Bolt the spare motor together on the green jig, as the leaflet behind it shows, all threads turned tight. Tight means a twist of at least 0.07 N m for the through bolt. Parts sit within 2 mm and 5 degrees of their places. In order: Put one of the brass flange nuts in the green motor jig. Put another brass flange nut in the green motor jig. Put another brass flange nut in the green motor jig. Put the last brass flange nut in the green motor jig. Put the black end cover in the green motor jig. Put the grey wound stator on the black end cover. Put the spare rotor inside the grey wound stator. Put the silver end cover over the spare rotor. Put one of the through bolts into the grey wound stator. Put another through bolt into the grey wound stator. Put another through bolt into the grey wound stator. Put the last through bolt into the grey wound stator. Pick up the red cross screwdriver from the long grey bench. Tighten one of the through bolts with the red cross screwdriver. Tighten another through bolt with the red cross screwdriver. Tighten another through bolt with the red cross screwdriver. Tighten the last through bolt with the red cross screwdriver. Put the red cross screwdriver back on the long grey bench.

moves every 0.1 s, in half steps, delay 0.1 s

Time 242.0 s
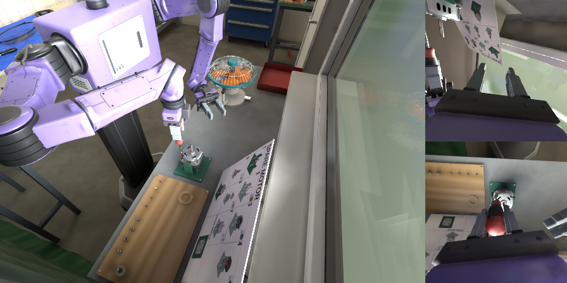C549 R471633371500600500515500599033e410572314 L505643406544506410590501544047e499558452

hold
R500500500500506500500
hold
hold
R500500500500524500500
R500500500500542500500
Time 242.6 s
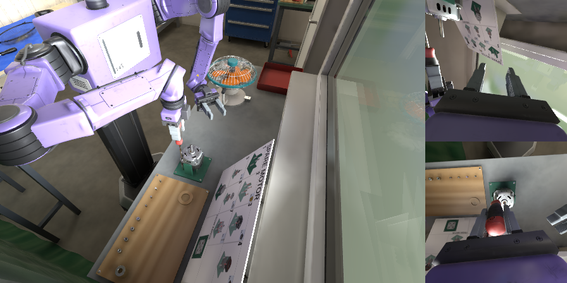C549 R471633371500600500520500598033e410571314 L505643406544506410590501544047e499558452

R500500500500542500500
hold
hold
R500500500500508500500
hold
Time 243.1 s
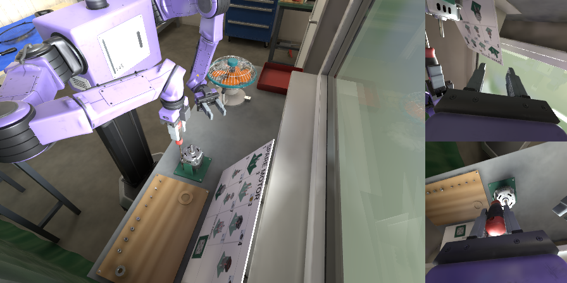C549 R471633371500600500538500592034e410569315 L505643406544506410590501544047e499558452

hold
R500500500500506500500
R500500500500510500500
R499500498500528500500e497502499
R499500498500544500500
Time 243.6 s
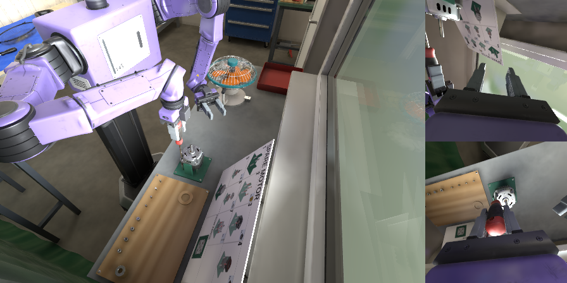C549 R471633371500600500540500592033e410569315 L505643406544506410590501544047e499558452

R499500498500540500500
R500500500500524500500
hold
hold
hold
